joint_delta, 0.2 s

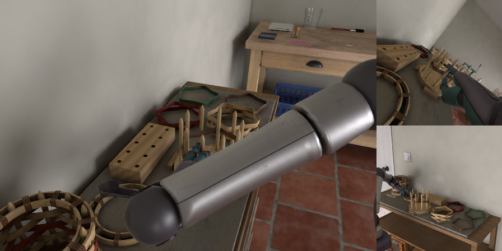R joints -40 55 -1 58 -47 108 130, 553 194 70, 0 -43 -90, 2 -90 43, 50, tips 25 82 91, 26 148 90, 5 145 111, -9 34 65, -19 35 60. Torso joints 581. Base. Camera 390 637 525, 31 -80 -52, -93 -36 1

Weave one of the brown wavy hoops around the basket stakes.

R487520499451500529486505t500500501i501504493m504506492r500500499l501501500 B500500500
